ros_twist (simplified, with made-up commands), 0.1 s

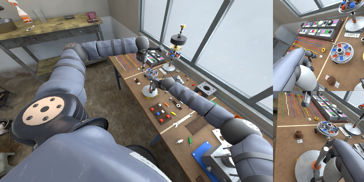R 541 219 841, -15 34 -93, 90 43 0, 25, tips 16 19 106, 16 75 108, 6 43 74, -10 40 66, -22 39 59. L 601 330 974, 0 0 -100, -87 -50 0, 72, tips 15 12 123, 15 -106 124, 6 -44 75, -10 -40 67, -22 -39 61. Base. Head 35 52. Camera 111 44 1384, 50 36 -79, 58 -81 0

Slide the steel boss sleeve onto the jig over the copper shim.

right_twist: {linear: {x: 0.000, y: 0.000, z: 0.061}, angular: {x: 0.00, y: 0.00, z: 0.00}}
right_gripper: {position: 0.025}
right_thumb: {thumb_x: 0.000, thumb_y: 0.000, thumb_z: 0.000}
right_index: {index_x: 0.000, index_y: 0.000, index_z: 0.000}
right_middle: {middle_x: 0.000, middle_y: 0.000, middle_z: 0.000}
right_ring: {ring_x: 0.000, ring_y: 0.000, ring_z: 0.000}
right_little: {little_x: 0.000, little_y: 0.000, little_z: 0.000}
left_twist: {linear: {x: 0.039, y: -0.027, z: -0.005}, angular: {x: -0.11, y: -0.08, z: -0.04}}
left_gripper: {position: 0.054}
left_thumb: {thumb_x: 0.003, thumb_y: -0.032, thumb_z: 0.003}
left_index: {index_x: 0.003, index_y: 0.057, index_z: 0.002}
left_middle: {middle_x: 0.000, middle_y: 0.000, middle_z: 0.000}
left_ring: {ring_x: 0.000, ring_y: 0.000, ring_z: 0.000}
left_little: {little_x: 0.000, little_y: 0.000, little_z: 0.000}
cmd_vel: {linear: {x: 0.000, y: 0.000}, angular: {z: 0.00}}
head: {pan: 0.00, tilt: 0.00}
